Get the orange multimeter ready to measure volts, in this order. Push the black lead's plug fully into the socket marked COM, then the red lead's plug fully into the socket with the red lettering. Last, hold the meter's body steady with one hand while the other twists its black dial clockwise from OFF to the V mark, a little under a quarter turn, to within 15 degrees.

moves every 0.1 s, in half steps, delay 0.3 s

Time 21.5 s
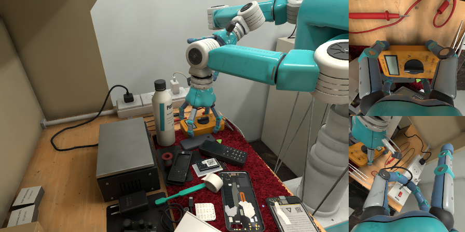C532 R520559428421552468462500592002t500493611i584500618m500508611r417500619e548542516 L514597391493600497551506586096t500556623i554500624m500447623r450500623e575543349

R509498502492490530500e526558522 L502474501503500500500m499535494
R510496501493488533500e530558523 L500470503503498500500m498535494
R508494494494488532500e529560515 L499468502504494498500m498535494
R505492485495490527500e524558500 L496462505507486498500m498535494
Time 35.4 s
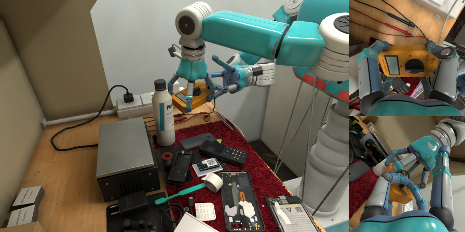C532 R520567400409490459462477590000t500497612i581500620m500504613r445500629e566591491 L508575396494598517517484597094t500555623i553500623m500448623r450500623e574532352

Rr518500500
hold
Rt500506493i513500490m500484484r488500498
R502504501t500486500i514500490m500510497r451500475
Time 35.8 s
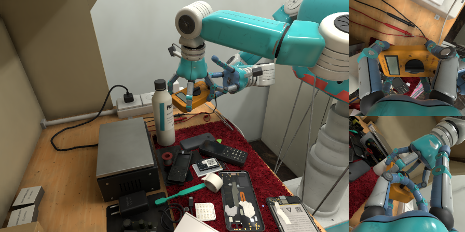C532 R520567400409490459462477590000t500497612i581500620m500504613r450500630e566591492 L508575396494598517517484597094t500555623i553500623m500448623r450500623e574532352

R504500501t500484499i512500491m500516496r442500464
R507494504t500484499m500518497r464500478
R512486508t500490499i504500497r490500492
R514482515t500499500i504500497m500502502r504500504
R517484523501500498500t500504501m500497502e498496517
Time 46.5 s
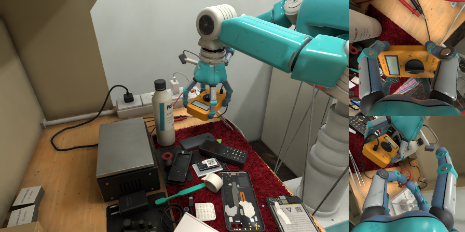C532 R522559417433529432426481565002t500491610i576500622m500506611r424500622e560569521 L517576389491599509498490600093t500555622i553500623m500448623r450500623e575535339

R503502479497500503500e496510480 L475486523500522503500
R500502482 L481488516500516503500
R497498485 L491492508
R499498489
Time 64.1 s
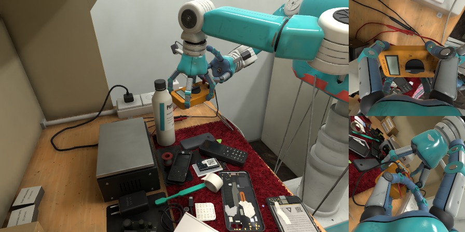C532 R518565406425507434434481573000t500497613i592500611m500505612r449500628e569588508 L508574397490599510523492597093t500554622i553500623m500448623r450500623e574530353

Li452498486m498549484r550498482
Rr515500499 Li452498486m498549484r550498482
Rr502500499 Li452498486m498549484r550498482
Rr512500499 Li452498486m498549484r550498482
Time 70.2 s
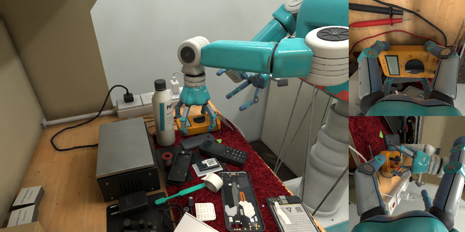C532 R538573400410533472457433561108t500439623i596500608m500561623r405500609e562586477 L510596392497600495559506580093t500554622i553500623m500448623r449500623e576539360

L502508501
hold
hold
L500502500t500464494i453500487m500549485r549500483
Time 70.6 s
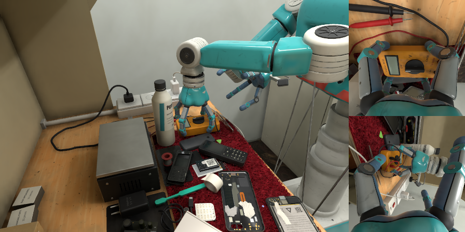C532 R538573401410533472457433561108t500439623i596500608m500561623r405500609e562586477 L510596392498600494560506580093t500554622i553500623m500448623r449500623e576538363

L500498500t500473497i464500493m500538492r538500491
Lt500490501i487500500m500514500r513500500
L500496500t500503501i504500500m500496500r494500500
Lt500504501i506500500m500494500r492500500
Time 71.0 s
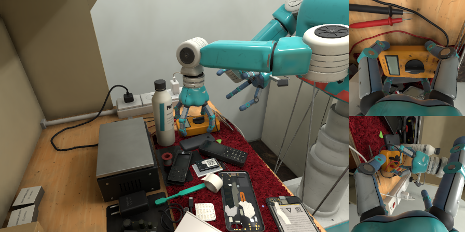C532 R538573401410533472457433561108t500439623i596500608m500561623r405500609e562586477 L510596392498600494560506580093t500554622i553500623m500448623r449500623e576538363

L502494501t500504501i506500500m500494500r492500500
L502484501t500503500i504500500m500495500r494500500
L502472501t500500499i501500500m500498500r498500500
L503458500503500500500m500500499
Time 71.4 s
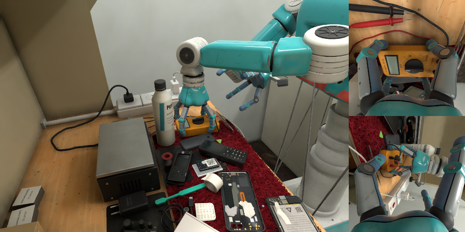C532 R538573400410533472457433561108t500439623i596500608m500561623r405500609e562586477 L510596392497600495560506580103t500559624i558500623m500442623r442500623e576538362

L506450500505500497500t500499500m500501500r501500500
L506448500507498495500r501500500
L507456501505498497500
L507474501
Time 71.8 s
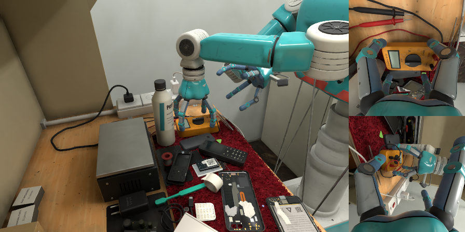C532 R538573400410533472457433561108t500439623i596500608m500561623r405500609e562586477 L510588392498600497560503580104t500559623i559500624m500441623r440500623e575535359

L503490500501500498500
L502496501
hold
L503496500500498500500t500497500i497500500m500504500r504500500
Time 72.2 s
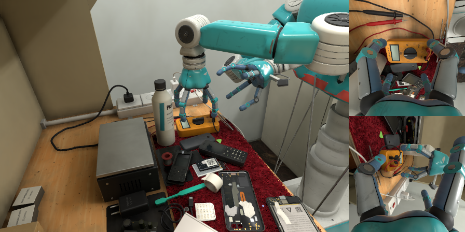C532 R538573400410533472457433561108t500439623i596500608m500561623r405500609e562586477 L511583392500600500559500581104t500559623i559500624m500441623r441500623e575532358

L503498500500484500500t500489500i489500500m500512500r512500500
L506498500500470500500t500489500
L507496501500464500500t500492500i489500500m500512500r512500500
L507496501500464500500t500495500i489500500m500512500r512500500
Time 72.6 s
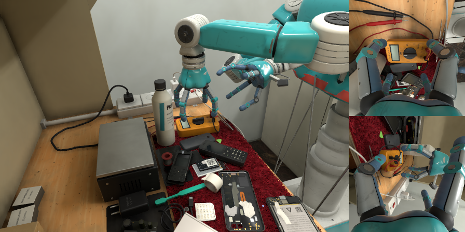C532 R538573400410533472457433561108t500439623i596500608m500561623r405500609e562586477 L511583392500600500555500583096t500555623i556500624m500445623r445500623e575532358

L507496501500464500500t500496500i489500500m500512500r512500500
L507496501499462502500t500495500i488500500m500512500r512500500
L507496501499462502500t500494500i488500500m500512500r512500500
L507498501500464500500t500488500i487500500m500511500r512500500
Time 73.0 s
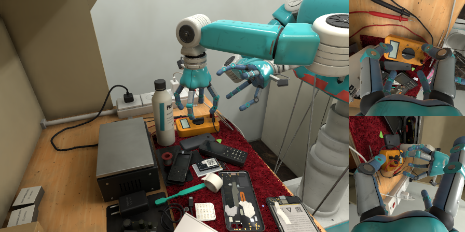C532 R538573401410533472457433561108t500439623i596500608m500561623r405500609e562586477 L512582392501600500531500595073t500546623i542500624m500460623r459500623e575533355

L507498501500464500500t500488500i494500500m500506500r506500500
L507496501500464500500t500487500i494500500m500505500r505500500e501512493
L506496500500464500500t500496499i492500498m500508498r508500498
L503498500500464500500t500488496i478500492m500521492r520500492
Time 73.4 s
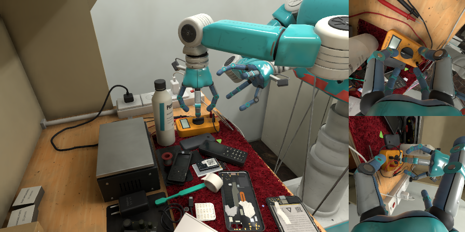C532 R538573400410533472457433561108t500439623i596500608m500561623r405500609e562586477 L513582392500600500503500600049t500534624i529500624m500472623r472500623e574533353

L502500501500464500500t500496498i495500498m500505498r505500498
L502502501500464500500t500489497i489500496m500510496r510500496
L502502501500462500500t500503502i511500504m500489504r489500504
L502502501500462500500
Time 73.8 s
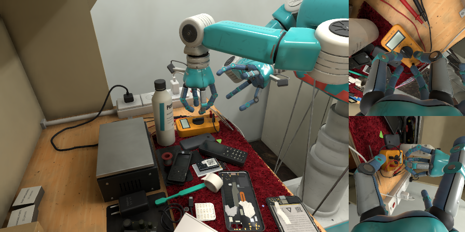C532 R538573400410533472457433561108t500439623i596500608m500561623r405500609e562586476 L514582392500600500476500597024t500523621i515500619m500485619r485500619e574535353

L502504501500464500500i510500503
L503506500500464500500
L503508500499464502500
L500506500499466502500
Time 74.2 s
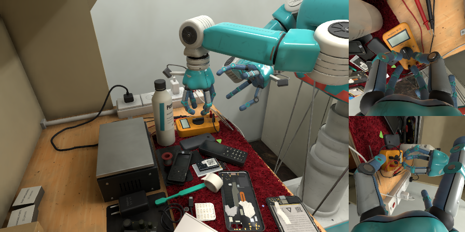C532 R538573400410533472457433561108t500439623i596500608m500561623r405500609e562586476 L514584392501600500449500586035t500525623i524500623m500476623r476500623e575535353

L500502500500480500500
hold
hold
Rt500501500i502500498m500502501r499500499
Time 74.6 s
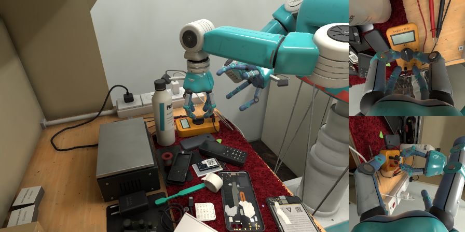C532 R538573400410533472457433561108t500439623i596500608m500561623r405500609e562586476 L514586392500600500431500573038t500526623i525500623m500475623r474500623e575537353

Rm500510498r508500506
Rm500517494r509500507
Rm500517494
Rm500516493
Rm500514493
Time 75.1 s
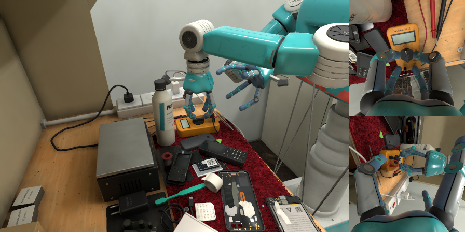C532 R538573400410533472457433561115t500440623i598500607m500569622r412500615e562586476 L514586392500600500431500573038t500526623i525500623m500475623r474500623e575537353

Rm500512493
Rm500509494r497500498
Rm500507495
Rm500505496
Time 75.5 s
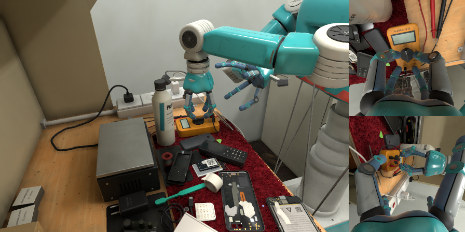C532 R538573400410533472457433561126t500440623i598500606m500587614r417500618e562586476 L514586392500600500431500573038t500526623i525500623m500475623r474500623e575537353

Rm500505497r498500499
hold
R501498498m500504497
R489504491499504502500m500503498r501500500
R477510483499508502500r502500501
R473514479500508500500t500501500r503500502
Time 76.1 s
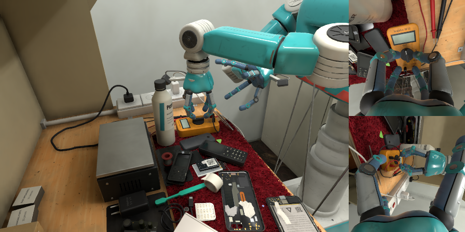C532 R538573400410533472457433561126t500440623i598500606m500596608r414500617e562586476 L514586392500600500431500573038t500526623i525500623m500475623r474500623e575537353

R474514481500508500500r505500502
R484506488t500502500m500500499r504500502e498494490
Rt500503500
Rm500500499r504500501
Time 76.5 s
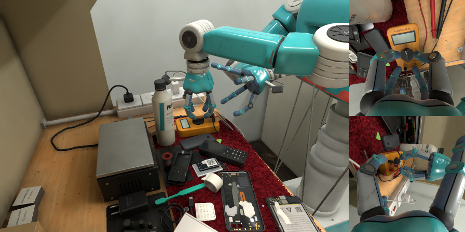C532 R532577396408532477461433563126t500441623i598500606m500599606r418500619e563587473 L514586392500600500431500573038t500526623i525500623m500475623r474500623e575537353

Rt500502499
R503498500t500495500m500502498r505500502
Rt500487501r506500502
Rr506500502
Rt500491500r505500501
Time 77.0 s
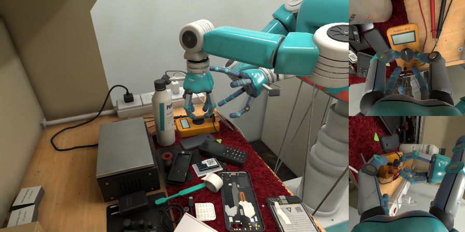C532 R531577396408532478461433564126t500444623i598500606m500595608r424500621e562586473 L514586392500600500431500573038t500526623i525500623m500475623r474500623e575537353

Rr505500501
Rr505500500
Rr505500500
Rr505500500
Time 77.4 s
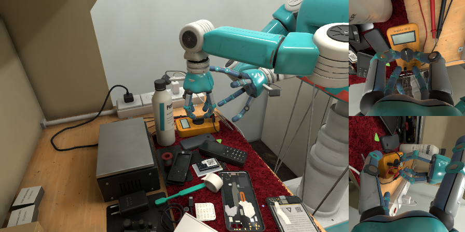C532 R531577396408532478461433564126t500429623i598500606m500596608r433500623e562586473 L514586392500600500431500573038t500526623i525500623m500475623r474500623e575537353

Rr506500500
Rr506500500
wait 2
Rt500495498
Rt500497498
Rt500497498
hold
Rt500501500
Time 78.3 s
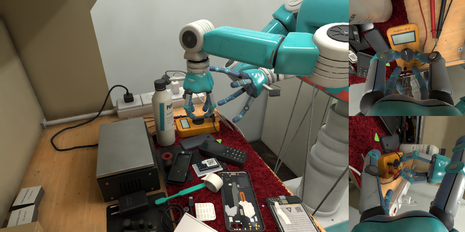C532 R531577396408532477461433564126t500426622i598500606m500596608r442500623e562586473 L514586392500600500431500573038t500526623i525500623m500475623r474500623e575537353

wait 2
Rt500502500
hold
Rt500502500
Rt500503501
hold
R500498500t500503501 L502498501
R493508499 L503504503
R484518500 L503512503
R479522497t500501500 L503514500
R477522496t500501500 L503512500
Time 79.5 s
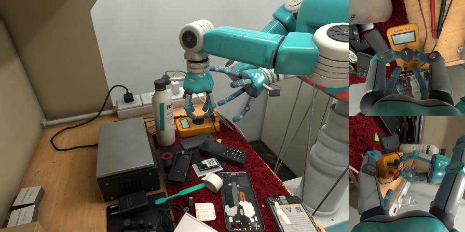C532 R531577396408532477461433564126t500431623i598500606m500596608r442500623e562586473 L514586392500600500431500573038t500526623i525500623m500475623r474500623e575537353

R476520495t500501500 L503510500
R478516495t500501500 L502510501
R481510494t500501500 L502506501
R484506497t500502500e493494502 L502504501
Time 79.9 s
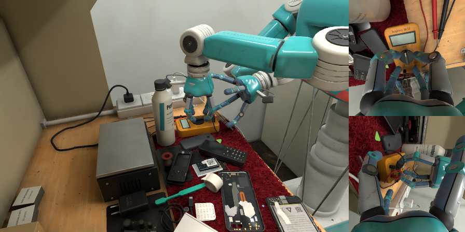C532 R526583395408532478461433564126t500432623i598500606m500596608r442500623e563587475 L514589392500600500431500573038t500526623i525500623m500475623r474500623e575539353

R490502499
R494500498t500502500
R498498499t500502500
Rt500503500
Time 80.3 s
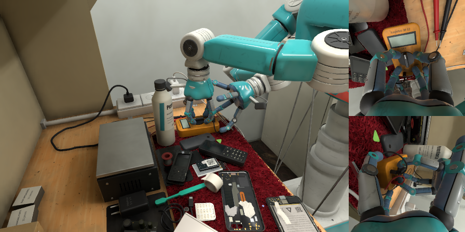C532 R521585394408532478461433564126t500434623i598500606m500596608r442500623e562586475 L514591393500600500431500573038t500526623i525500623m500475623r474500623e575540353

R502498501t500503500 L501498498
Rt500503500
Rt500503500
Rt500504500
Rt500508501r516500501
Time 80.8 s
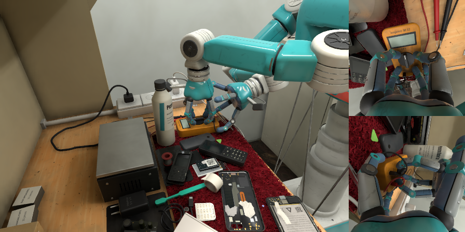C532 R521586394408532477461433564126t500439623i598500606m500596608r442500623e562586475 L514591392500600500431500573038t500526623i525500623m500475623r474500623e575540353

Rt500526502r517500501
Rt500527501r517500500
Rt500527500r517500500
Rt500524500
Rr521500500 Lt500499500
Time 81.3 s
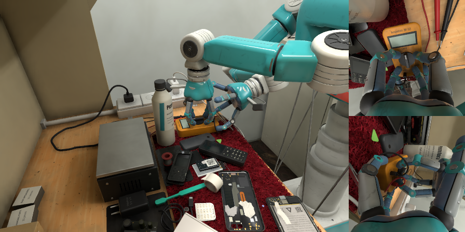C532 R521586394408532477461433564126t500447625i598500606m500596608r447500624e562586475 L514591392500600500431500573038t500526623i526500623m500475623r474500623e575540353

Rt500521499r522500499 Lm500497501
Rt500520498r523501499
Rr524501499 Li501500501
Lm500496501
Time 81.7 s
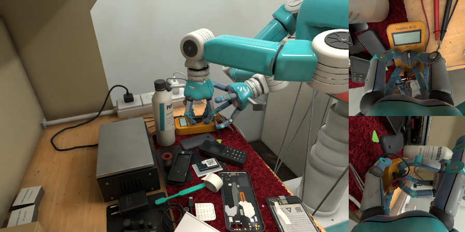C532 R521586394408532477461433564126t500451627i598500606m500596608r444500624e562586475 L514591392500600500431500573036t500526623i525500623m500476622r474500623e575539353

L503500500500498500500
Lm500496501
L503500500500500500500
hold
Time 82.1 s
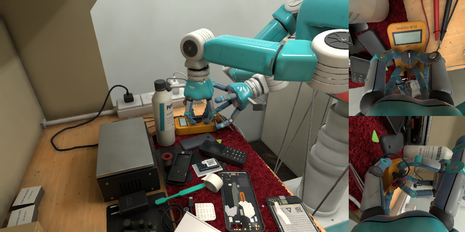C532 R521586394408532477461433564126t500451627i598500606m500596608r444500624e562586475 L514591393500600500431500573038t500526623i525500623m500475623r474500623e575539353

hold
hold
Lt500498500i501500500
hold
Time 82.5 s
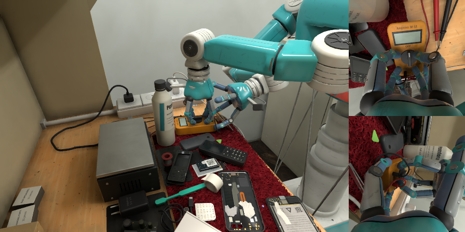C532 R521586394408532477461433563126t500451627i598500606m500596608r444500624e562586475 L514591393500600500431500572038t500526623i525500623m500474623r474500623e575540353

Lm500497502
hold
hold
hold
